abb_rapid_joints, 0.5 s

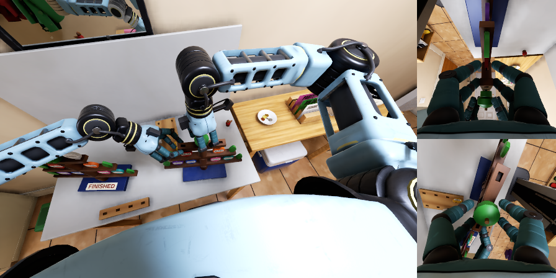R joints 91 31 -83 124 -84 95 79, 332 -46 280, -2 1 -100, -97 -24 1, 40, tips 19 -28 131, 19 28 131, -19 29 131, -19 -28 131. L joints 71 59 -82 129 -82 55 55, 343 41 232, -8 -64 -77, 99 -13 0, 16, tips 19 16 131, 19 -16 131, -19 -18 132, -19 18 132. Torso joints 772. Base. Head -14 60. Camera 118 -15 655, 48 -12 -87, -24 -97 0
T_ROB_R: MoveAbsJ [91.0,31.0,-83.1,123.7,-84.4,95.0,79.3], vmax, fine, tool0;
T_ROB_R: g_MoveTo 40.3;
T_ROB_R: Set_thumb [18.8,-28.2,131.0];
T_ROB_R: Set_index [18.6,28.3,131.4];
T_ROB_R: Set_middle [-18.6,28.6,131.0];
T_ROB_R: Set_ring [-18.6,-28.2,130.6];
T_ROB_L: MoveAbsJ [70.5,59.1,-81.6,129.4,-81.6,55.1,55.0], vmax, fine, tool0;
T_ROB_L: g_MoveTo 15.8;
T_ROB_L: Set_thumb [18.6,15.9,131.3];
T_ROB_L: Set_index [18.6,-16.1,131.4];
T_ROB_L: Set_middle [-18.6,-17.8,131.5];
T_ROB_L: Set_ring [-18.6,18.0,131.6];
Set_torso [772.4];
Set_base [0.0,0.0,0.0];
Set_head [-13.9,60.1];

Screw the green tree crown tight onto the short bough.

T_ROB_R: MoveAbsJ [88.9,30.1,-82.1,123.3,-85.8,97.0,6.0], vmax, fine, tool0;
T_ROB_R: Set_thumb [18.8,-28.3,131.1];
T_ROB_R: Set_index [18.6,27.7,130.9];
T_ROB_R: Set_middle [-18.6,27.9,131.3];
T_ROB_R: Set_ring [-18.6,-27.8,130.6];
T_ROB_L: MoveAbsJ [70.0,59.0,-82.1,129.1,-82.2,54.6,54.7], vmax, fine, tool0;
T_ROB_L: g_MoveTo 15.6;
T_ROB_L: Set_thumb [18.6,15.7,131.4];
T_ROB_L: Set_index [18.6,-15.8,131.6];
T_ROB_L: Set_middle [-18.6,-7.8,127.5];
T_ROB_L: Set_ring [-18.6,7.0,127.6];
Set_torso [777.6];
